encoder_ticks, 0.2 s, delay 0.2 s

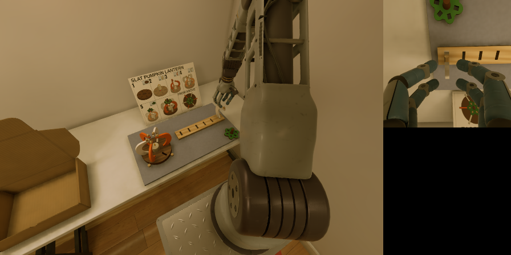R joints 31 49 97 0 34 -123, 690 -305 165, 0 0 -100, -4 100 0, 30, tips 18 -23 147, 18 23 147, -18 23 146, -18 -23 147. Torso joints 559. Base. Head -27 51. Camera 182 155 746, 56 -29 -78, -45 -89 0
2403,2610,3149,2050,2434,643,30,18,-23,147,18,23,147,-18,23,146,-18,-23,147,559,0,0,2048,1741,2628

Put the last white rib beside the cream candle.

2401,2620,3146,2048,2425,647,25,18,-19,147,18,20,147,-18,20,146,-18,-20,147,559,0,0,2048,1742,2628
